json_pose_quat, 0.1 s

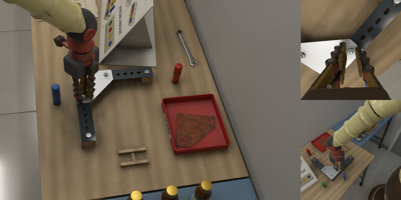R 390 444 65, 0 0 -100, -41 -91 0, 20. Camera 634 -288 1079, -4 60 -80, 97 20 11
{"arm": {"position": [0.390, 0.444, 0.065], "rotation": [0.002, -0.978, 0.210, 0.000], "gripper": 0.020}}

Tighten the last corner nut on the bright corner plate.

{"arm": {"rotation": [0.001, -1.000, -0.017, -0.001]}}
